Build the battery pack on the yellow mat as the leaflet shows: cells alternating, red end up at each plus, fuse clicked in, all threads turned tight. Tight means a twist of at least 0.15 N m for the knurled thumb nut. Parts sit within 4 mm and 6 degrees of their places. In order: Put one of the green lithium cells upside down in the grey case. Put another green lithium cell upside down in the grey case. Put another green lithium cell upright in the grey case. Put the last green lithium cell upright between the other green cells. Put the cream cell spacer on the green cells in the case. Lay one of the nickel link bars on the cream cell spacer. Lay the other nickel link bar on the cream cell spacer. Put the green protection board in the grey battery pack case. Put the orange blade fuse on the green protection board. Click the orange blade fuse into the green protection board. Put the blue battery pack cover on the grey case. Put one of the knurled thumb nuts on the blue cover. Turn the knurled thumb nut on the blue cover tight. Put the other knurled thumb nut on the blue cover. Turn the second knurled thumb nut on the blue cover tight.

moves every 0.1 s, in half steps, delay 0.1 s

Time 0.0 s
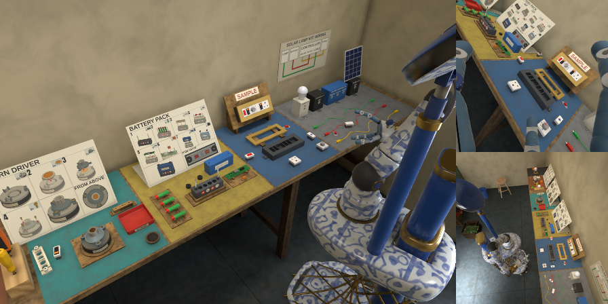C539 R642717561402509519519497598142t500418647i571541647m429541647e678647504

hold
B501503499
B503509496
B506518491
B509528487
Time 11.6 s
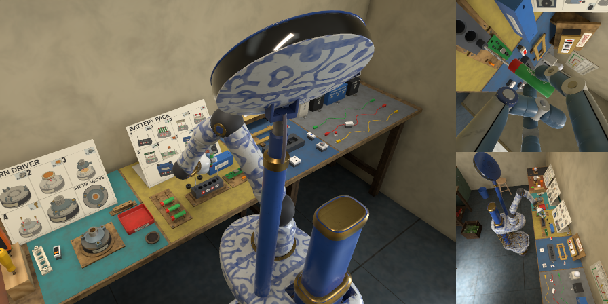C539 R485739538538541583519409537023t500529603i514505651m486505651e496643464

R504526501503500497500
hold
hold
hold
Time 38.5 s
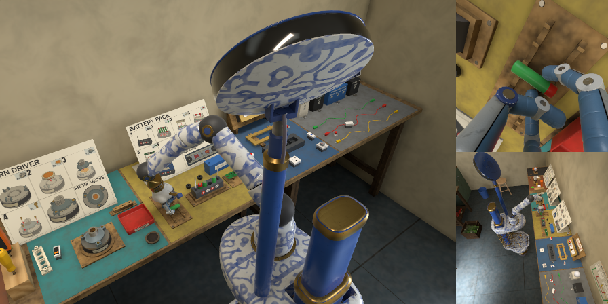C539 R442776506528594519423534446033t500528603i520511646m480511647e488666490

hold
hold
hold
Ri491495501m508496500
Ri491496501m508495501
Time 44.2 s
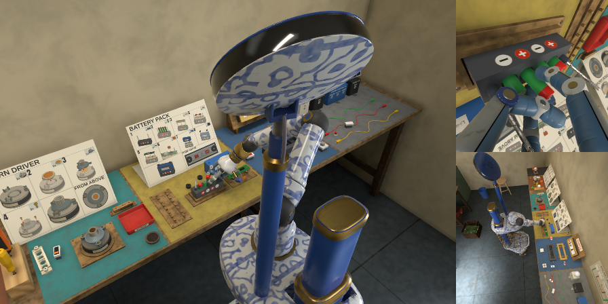C539 R482767535433573487428432490023t500529603i514505651m485506651e578671507

hold
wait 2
Ri506504500m494504500
Ri509506500m491506500
Ri508505499m492505499
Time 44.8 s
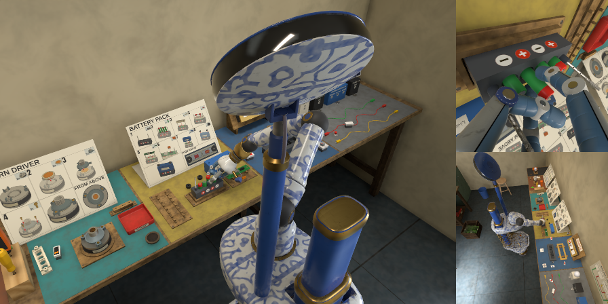C539 R482767535433573487428432489024t500528603i514506650m485506651e577671507

Ri506504499m495504499
Ri500501498m500501498
Rm502500498
Ri498500498m503500498
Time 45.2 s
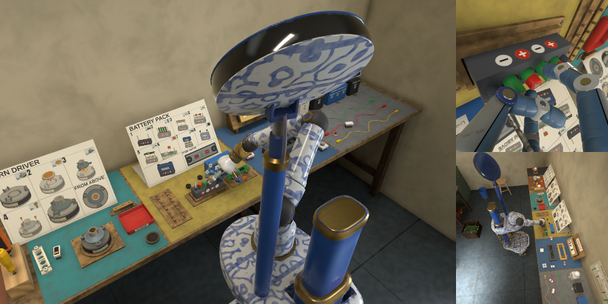C539 R482767535433573487428432489033t500529603i520511648m480510648e577671507

hold
Rm501501499
Ri500501499
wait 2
R500486500
R499470498
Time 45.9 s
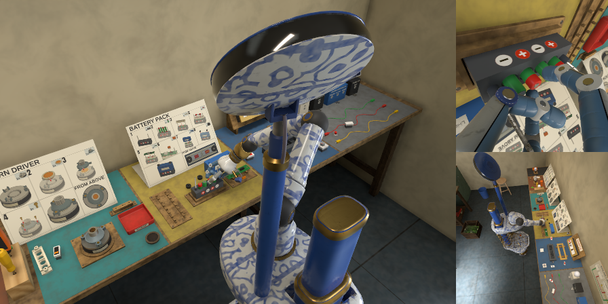C539 R482766535433573487428432489033t500529603i520511646m481511647e577670506

R499450498
R500434500
R499420498
R499414498
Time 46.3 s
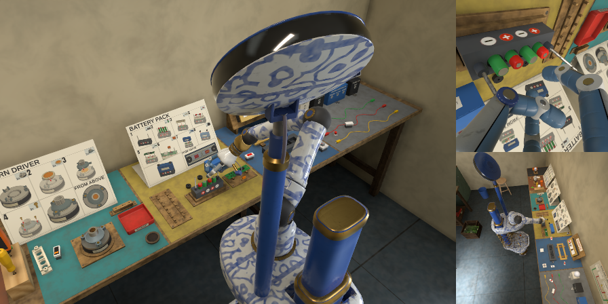C539 R482752535433573488427432490033t500529603i520511646m481511647e577662500

R499430498500498500500
R500450500
R500474500
hold
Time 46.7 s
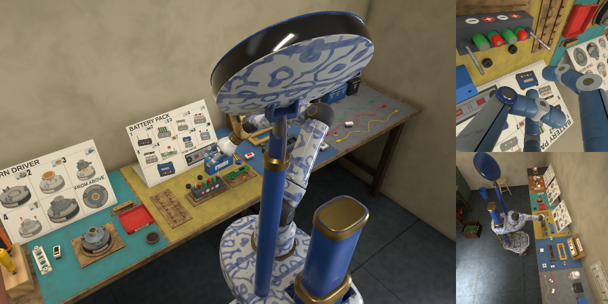C539 R482741535434574488427432489033t500529603i520511646m481511647e577656495

hold
hold
R483496493509500495500t500488520i495497500m504497499
R468494486519502489500t500455541i501500500m499500499
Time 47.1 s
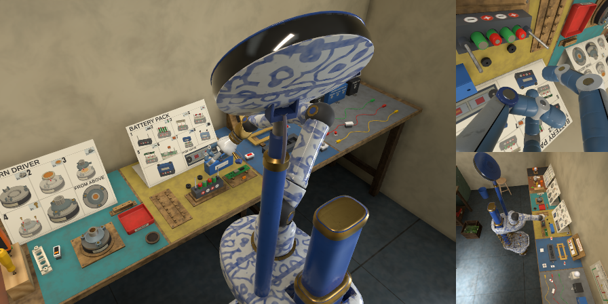C539 R482741535433574488427432489033t500528603i520511646m481511647e577656495

R452492478529504481500t500448538i506503500m494503499
R447490474538506474500t500455522i512507500m488507500
R438488467543506472500t500470506i515509500m485509500
R433490460546504473500t500477502i516510500m484510500
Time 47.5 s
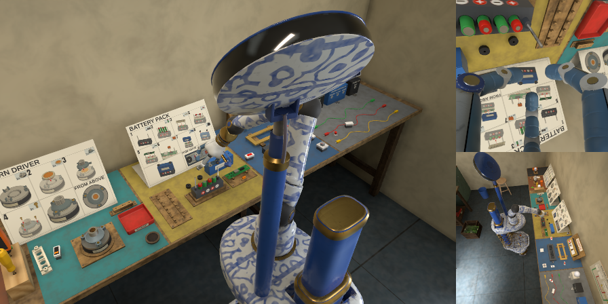C539 R472739531446584508417449477040t500475645i526515647m475515646e562643487

R425490454539498484500t500479501i516510500m483510500
R413488445525492500500t500479501i516509500m483509500
R412492442513488506500t500483500i514508500m485508500
R421496443511488502500m491505500
